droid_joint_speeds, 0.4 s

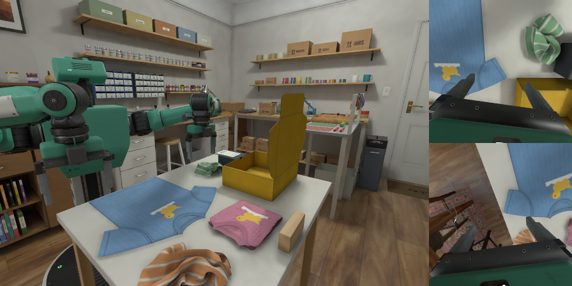R joints 107 29 -91 88 -76 97 -120, 619 -121 177, 0 0 -100, 0 100 0, 110. L joints 113 61 -98 111 105 -97 51, 519 318 153, 0 0 -100, 0 100 0, 110. Torso joints 473. Base. Camera 1152 -174 401, -72 64 -25, 66 75 0

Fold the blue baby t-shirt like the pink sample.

[-0.01, 0.00, 0.01, 0.06, 0.00, -0.01, 0.05, 0.05, -0.01, -0.03, 0.00, -0.02, 0.00, 0.01, 0.03, 0.05, 0.000, 0.000, 0.000, 0.000]
